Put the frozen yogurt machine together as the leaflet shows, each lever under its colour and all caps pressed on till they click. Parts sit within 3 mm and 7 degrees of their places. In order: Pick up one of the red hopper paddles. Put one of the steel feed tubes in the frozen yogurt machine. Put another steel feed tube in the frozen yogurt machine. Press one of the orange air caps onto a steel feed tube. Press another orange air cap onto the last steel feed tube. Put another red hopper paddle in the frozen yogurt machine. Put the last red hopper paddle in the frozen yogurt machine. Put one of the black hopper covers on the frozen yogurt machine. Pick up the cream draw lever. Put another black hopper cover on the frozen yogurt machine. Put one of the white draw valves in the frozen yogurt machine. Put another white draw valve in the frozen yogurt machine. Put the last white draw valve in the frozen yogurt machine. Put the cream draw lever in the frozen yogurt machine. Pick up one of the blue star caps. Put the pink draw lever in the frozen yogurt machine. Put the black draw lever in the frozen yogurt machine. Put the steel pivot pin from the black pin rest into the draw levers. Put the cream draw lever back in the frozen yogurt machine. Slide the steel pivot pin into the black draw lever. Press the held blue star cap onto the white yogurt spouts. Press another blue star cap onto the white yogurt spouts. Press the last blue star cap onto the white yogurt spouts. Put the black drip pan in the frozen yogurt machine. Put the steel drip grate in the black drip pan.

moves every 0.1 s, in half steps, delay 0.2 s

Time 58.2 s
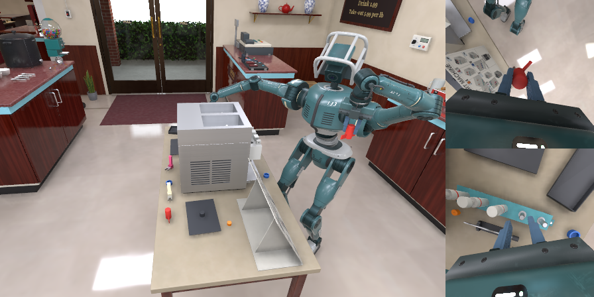C531 R477707671480597484438500578034e559628683 L626610472512598517583500445027e690582472

R489542501e474508475 Le500502500
R494540500e480512477
R500538500e486512483
R498530499502500501500e488512487
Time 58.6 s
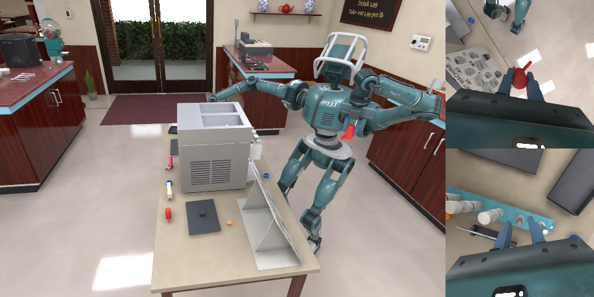C531 R474715671479597484437499578034e552629677 L626610472512598517583500445027e690582472

R499522502e492510491
R500512500e495508496
hold
hold
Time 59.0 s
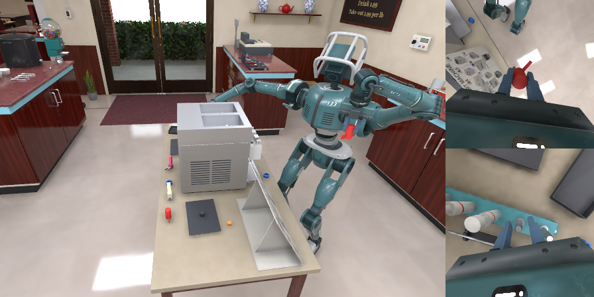C531 R474722671479597485437499578034e551631675 L626610472512598517583500445027e690582471

R500500500500500500466
hold
hold
hold
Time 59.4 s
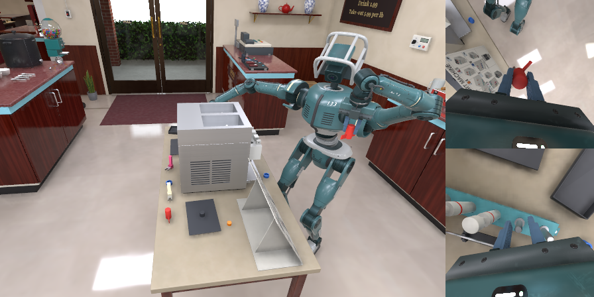C531 R474722671479597485438499578025e551631675 L626610472512598517583500445027e690582471

hold
hold
hold
hold
R499484504
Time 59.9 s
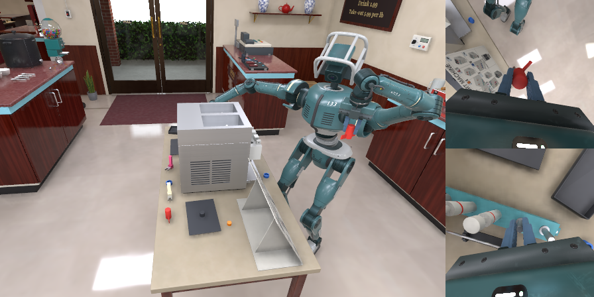C531 R474722670480597485437499578013e551631675 L626610472512598517583500445027e690582471

R499462502
R498436499500504500500
R499414492500506500500
R503394481501510498500
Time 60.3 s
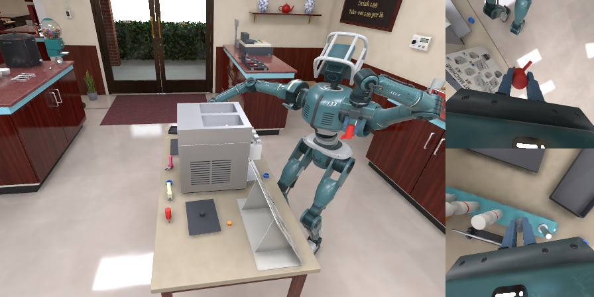C531 R474716671479597485438499578013e552630677 L626610472512598517583500445027e690582471

R502380476501512498500
R501376469501514498500
R500376463498516499500
R503380457498518499500
